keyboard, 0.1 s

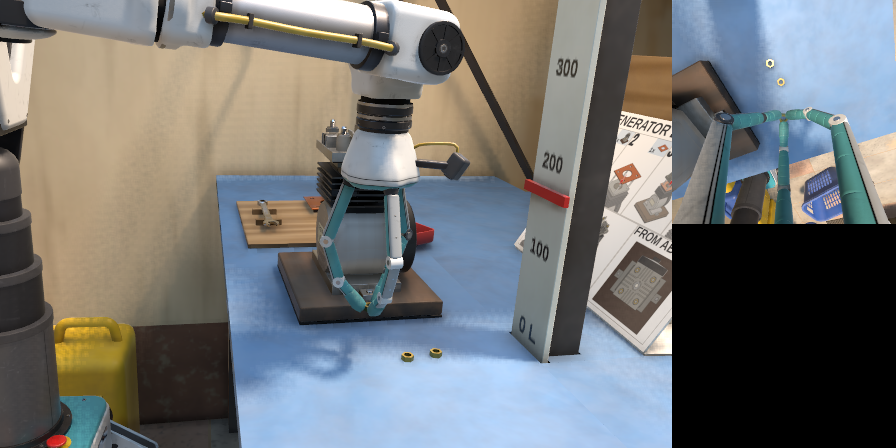R 54 292 662, 0 100 1, -65 0 -76, 8, tips 0 -11 198, 8 5 198, -9 5 199. Camera 1121, 1 29 96, 100 -5 0

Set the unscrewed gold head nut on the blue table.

> f10 s2 e2 x8
